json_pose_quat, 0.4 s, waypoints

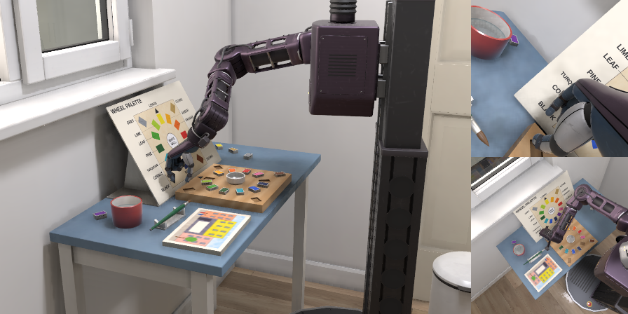R 472 30 68, 0 0 -100, 100 -3 0, 17, tips 13 19 104, 13 61 105, 5 36 62, -8 33 56, -18 33 50. Base. Camera 56 1474 623, 17 -93 -31, -98 -17 -1
{"arm": {"position": [0.472, 0.030, 0.068], "rotation": [0.001, 0.719, 0.695, 0.000], "gripper": 0.017, "thumb": [0.013, 0.019, 0.104], "index": [0.013, 0.061, 0.105], "middle": [0.005, 0.036, 0.062], "ring": [-0.008, 0.033, 0.056], "little": [-0.018, 0.033, 0.050]}, "base": [0.000, 0.000, 0.000]}

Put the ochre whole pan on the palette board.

{"arm": {"position": [0.450, -0.118, 0.076], "rotation": [0.001, 0.617, 0.787, 0.001], "gripper": 0.020, "thumb": [0.013, 0.017, 0.104], "index": [0.013, 0.062, 0.105]}}
